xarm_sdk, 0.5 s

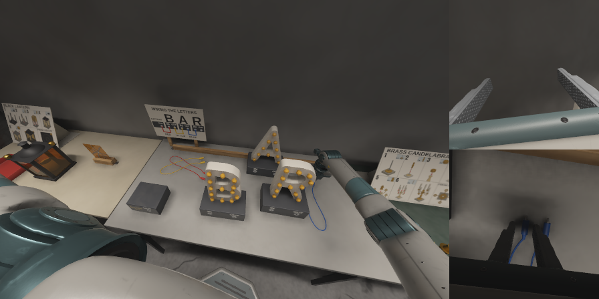R 776 -237 14, 16 3 -99, 20 -98 0, 34. L 373 464 838, 98 -21 -7, -21 -98 -6, 128. Base. Camera 130 32 781, 66 26 -71, 37 -93 0
right.set_servo_cartesian([776.1, -236.8, 13.8, -180.0, -9.5, 11.4])
right.set_gripper_position(225)
left.set_servo_cartesian([373.4, 464.2, 837.7, -141.6, -84.8, -50.6])
left.set_gripper_position(850)
base.move(0.0, 0.0, 0.0)

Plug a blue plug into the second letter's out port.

right.set_servo_cartesian([775.3, -236.7, 12.8, -179.9, -9.9, 10.4])
right.set_gripper_position(0)
left.set_servo_cartesian([373.5, 464.1, 837.7, -141.4, -84.8, -50.8])
base.move(0.0, 0.2, 0.0)
